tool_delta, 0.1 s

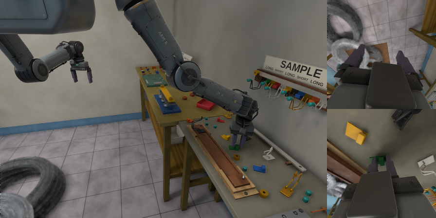R 363 541 670, 0 100 0, 98 0 -22, 26. L -525 356 1087, 0 100 0, 99 0 -15, 94. Base. Camera 1387, 0 46 89, 100 0 0

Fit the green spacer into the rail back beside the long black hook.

R499500500500500500474 L500500500 B500500500
